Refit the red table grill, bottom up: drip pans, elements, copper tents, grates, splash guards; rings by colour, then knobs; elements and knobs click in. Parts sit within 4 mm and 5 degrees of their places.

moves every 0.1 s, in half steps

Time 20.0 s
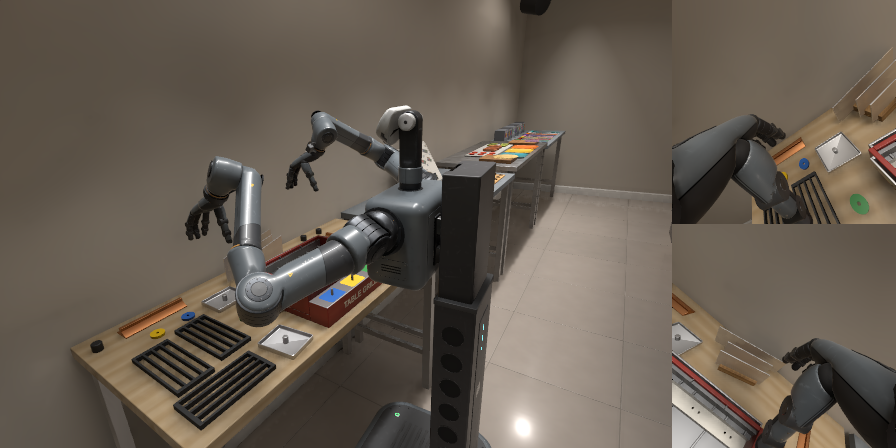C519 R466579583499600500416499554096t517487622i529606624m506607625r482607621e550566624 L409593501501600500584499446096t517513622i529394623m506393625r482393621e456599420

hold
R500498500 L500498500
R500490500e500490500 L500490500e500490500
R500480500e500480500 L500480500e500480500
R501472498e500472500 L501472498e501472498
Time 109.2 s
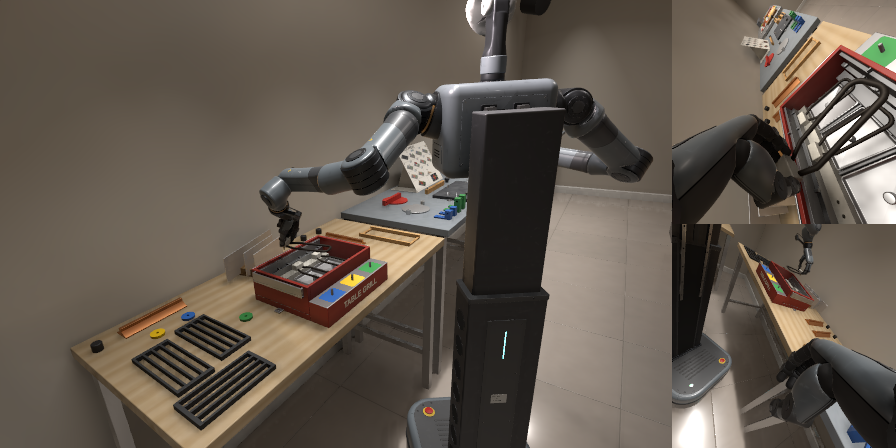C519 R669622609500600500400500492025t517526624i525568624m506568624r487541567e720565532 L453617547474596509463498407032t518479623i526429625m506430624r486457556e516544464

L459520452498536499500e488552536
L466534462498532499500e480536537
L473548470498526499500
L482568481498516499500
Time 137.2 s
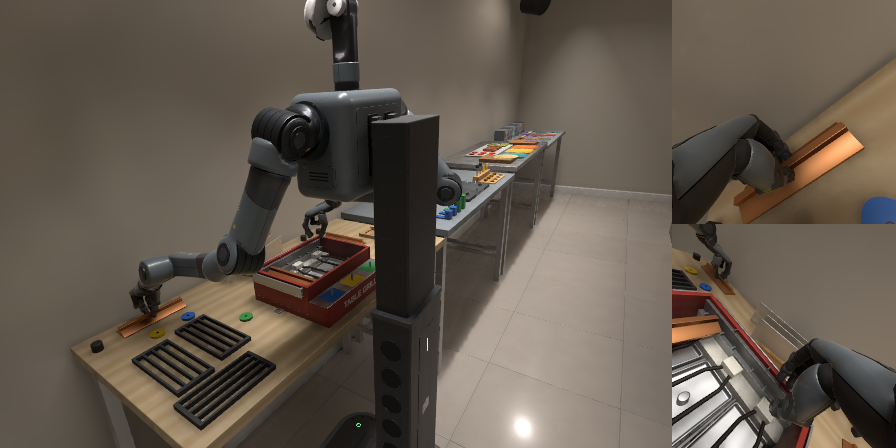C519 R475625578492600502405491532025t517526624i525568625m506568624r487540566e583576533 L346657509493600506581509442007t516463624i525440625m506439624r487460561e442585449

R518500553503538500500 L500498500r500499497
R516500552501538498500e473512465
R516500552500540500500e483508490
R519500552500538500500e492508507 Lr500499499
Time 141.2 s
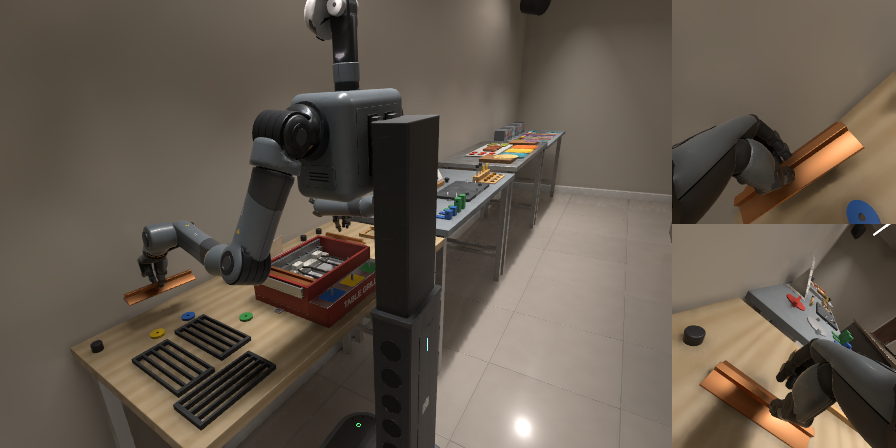C519 R501645652506600507559491580025t517526624i525568625m506568624r487540566e542590560 L357632512493600507573510432007t516463624i525440625m506439624r486457556e447586437

L588452526500532497500
L599462528500534497500
L603474529500536497500
L605482530500538497500
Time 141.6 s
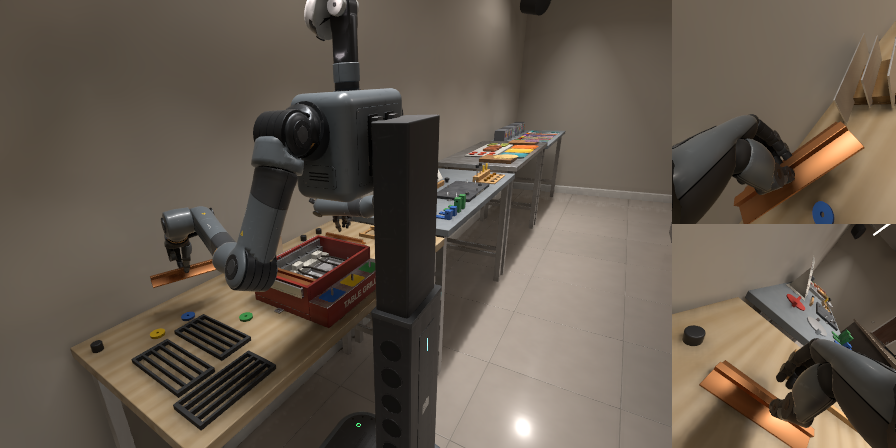C519 R501645652506600507559491580025t517526624i525568625m506568624r487540566e542590560 L380623519496600508552509415007t516463624i525440625m506439624r486457556e452586430

L608488533498538499500
L608492533498538499500
L608494533500538497500
L605494533500538497500
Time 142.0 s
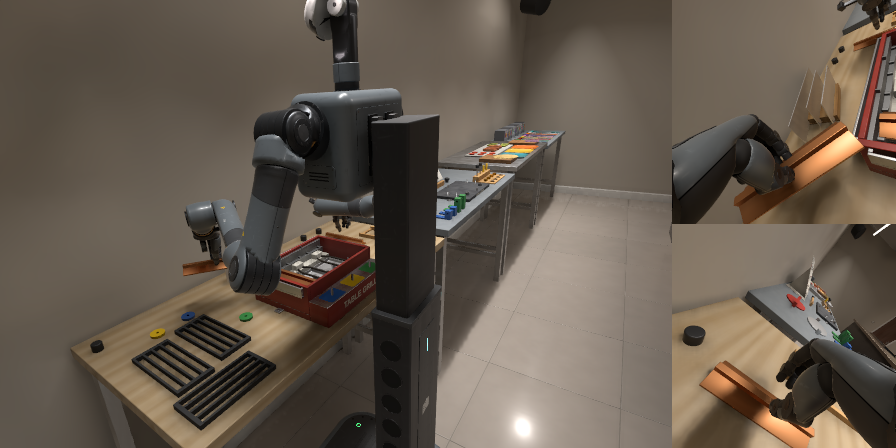C519 R501645652506600507559491580025t517526624i525568625m506568624r487540566e542590560 L403622526499600508526508404006t516463624i525440625m506439624r486457556e455585425

L607496534500538497500
L605494533501538498500
L606494532501536498500
L608494533500536497500e503504510
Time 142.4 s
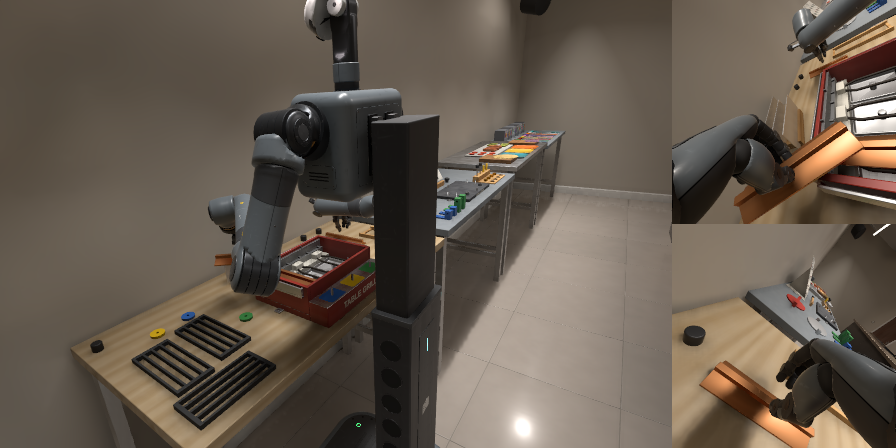C519 R501645652506600507559491580025t517526624i525568625m506568624r487540566e542590560 L426621533502600508500508400006t516463624i525440625m506439624r486457556e455584423

L605494533500538497500e500506517
L605492533498538499500
L605492533498536499500
L605494533501536498500
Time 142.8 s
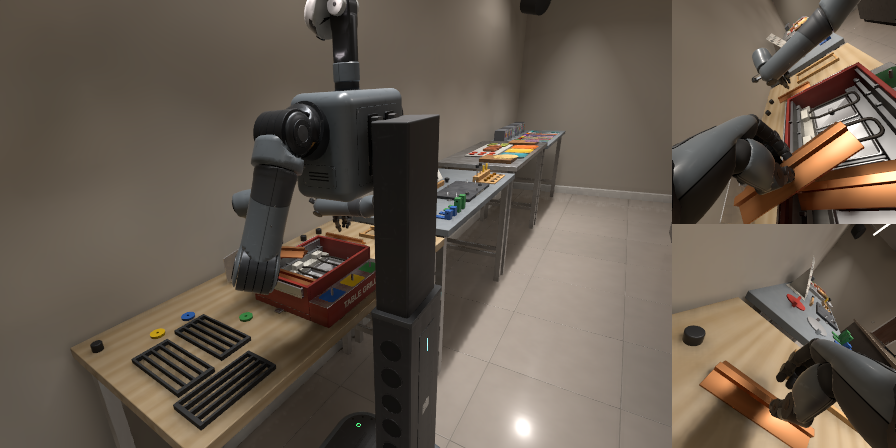C519 R501645652506600507559491580025t517526624i525568625m506568624r487540566e542590560 L448619540504600506472507404006t516463624i525440625m506439624r486457556e455586428

R500500500 L606494532501538498500
L605496530498536499500
L595510530498532499500e501512546
L578528526500528497500e507512538
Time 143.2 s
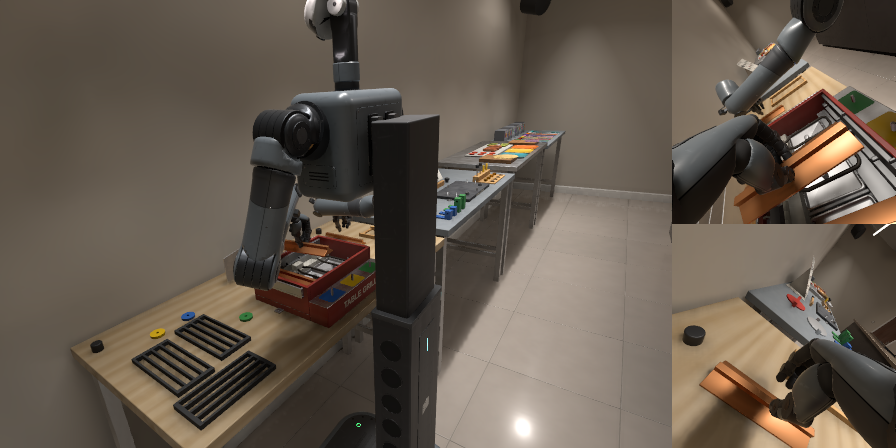C519 R501645652506600507559491580025t517526624i525568625m506568624r487540566e542590560 L470620546506600504449507414006t516463624i525440625m506439624r486457556e453588436

L552540517501518498500
L525542506501508498500
L509528502
L501510498
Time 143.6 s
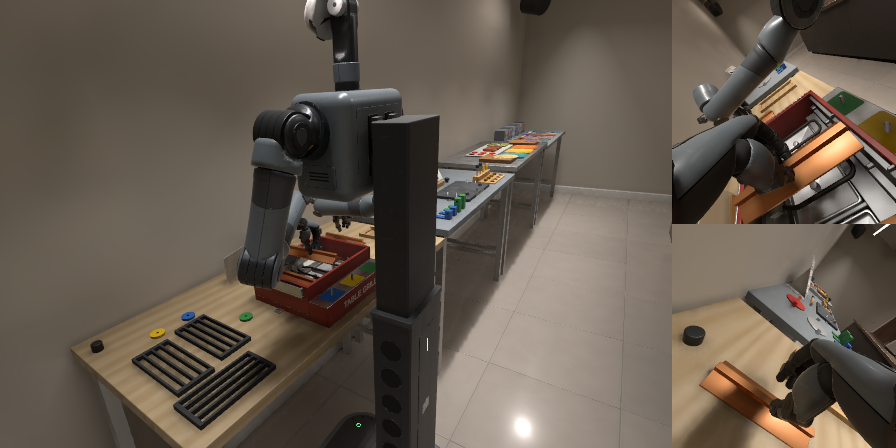C519 R501645652506600507559491580025t517526624i525568625m506568624r487540566e542590560 L475627547507600504444508417006t516463624i525440625m506439624r486457556e455589439

L500500500500500500500
L500498500
hold
L502504501500502497500
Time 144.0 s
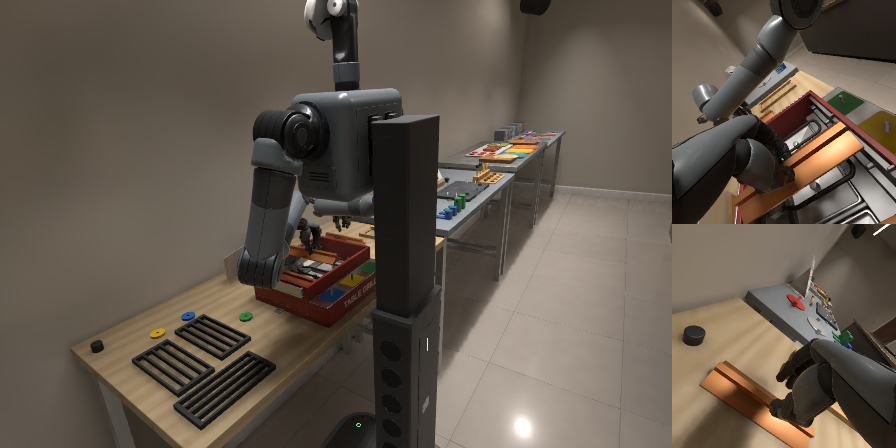C519 R501645652506600507559491580025t517526624i525568625m506568624r487540566e542590560 L475628547507600504444507418006t516463624i525440625m506439624r486457556e455589439

L502508501496504495500
L502512501498504496500
L499514502
L496512502
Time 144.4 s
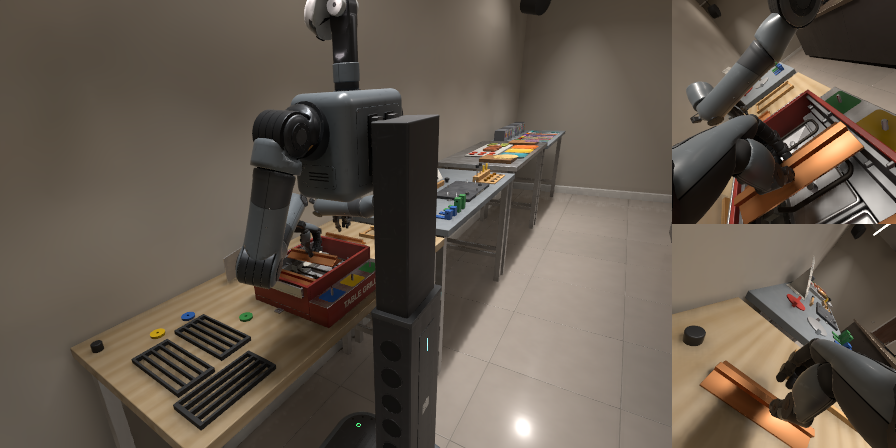C519 R501645652506600507559491580025t517526624i525568625m506568624r487540566e542590560 L475630548509600503442508419006t516463624i525440625m506439624r486457556e454589440

L494506505
L495506504499500504500
L500510500496500509500
L503516500487500518500
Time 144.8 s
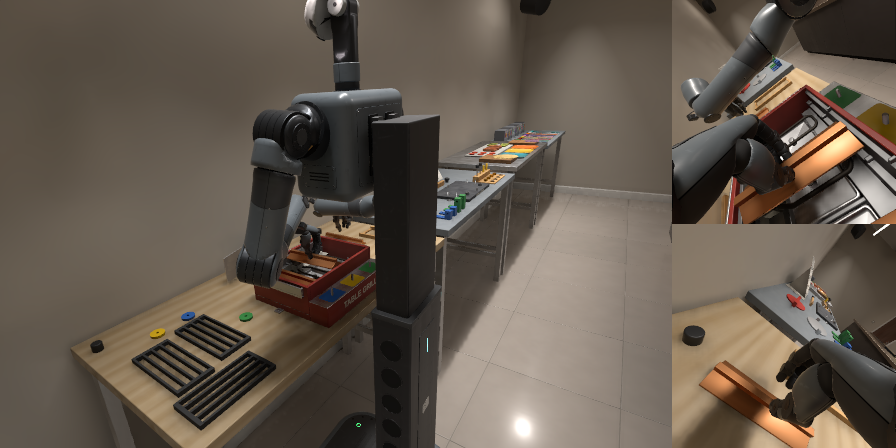C519 R501645652506600507559491580025t517526624i525568625m506568624r487540566e542590560 L475633548505600500442503419006t517463624i525440625m506439624r486457556e454589442

L506518499482500521500
L506516502485500516500
L505514504
L507508508
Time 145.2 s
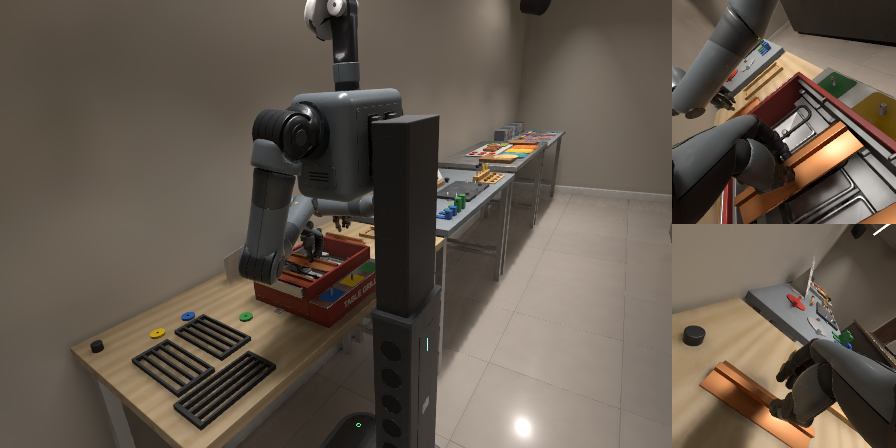C519 R501645652506600507559491580025t517526624i525568625m506568624r487540566e542590560 L476636549495600492442491419006t517463624i525440625m506439624r486457556e454590447

L507504508
L502504501512500491500
L498506493522500484500
L496506492521500486500
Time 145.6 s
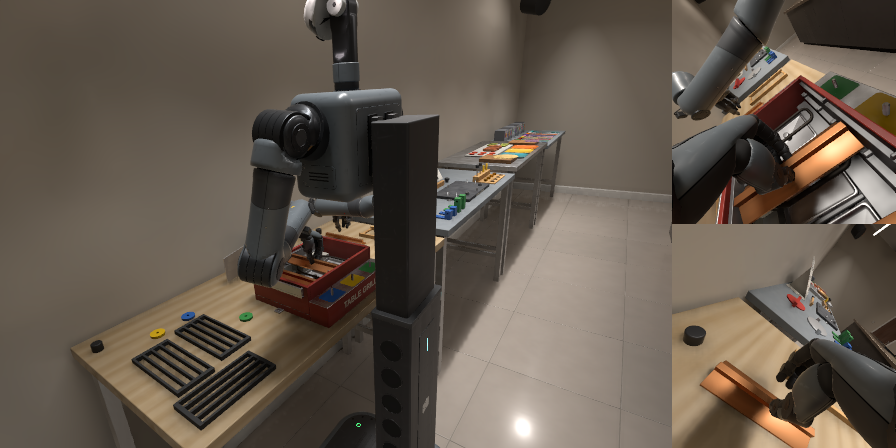C519 R501645652506600507559491580025t517526624i525568625m506568624r487540566e542590560 L476637549501600499442500419006t516463624i525440625m506439624r486457556e454589443

L496504492514500491500
L495504496
L497504498
hold
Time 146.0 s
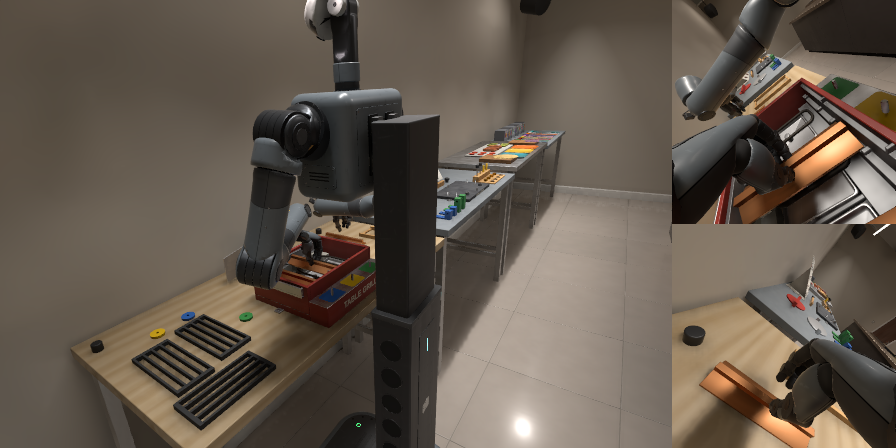C519 R501645652506600507559491580025t517526624i525568625m506568624r487540566e542590560 L475638548505600505442507419006t516463624i525440625m506439624r486457556e454589439

hold
hold
R504520501 L501504498t502489497i499506498m500504498
R506540502503502500500 Lt501500500i500501500m500501500
R505546504 L500504500t500501500i500499500m500499500
